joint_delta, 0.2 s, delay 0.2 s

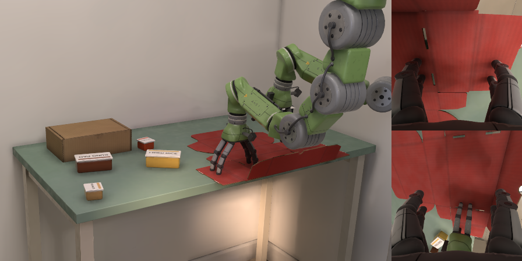R joints -29 -8 65 53 131 123 -15, 522 16 125, 24 0 -97, -97 -1 -24, 126, tips 19 -72 148, 18 82 144, -18 80 145, -18 -74 147. L joints -4 6 24 75 48 -131 -40, 516 171 14, 1 0 -100, 2 100 0, 126, tips 18 75 146, 18 -75 146, -18 -75 146, -18 74 146. Torso joints 734. Base. Camera -756 1195 634, 79 -54 -30, -55 -83 3

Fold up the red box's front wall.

R595486517449512570376500t500497499i500493503m500495502r500500500 L502500490497494515486493t500494502i500506501m500504502r500496501
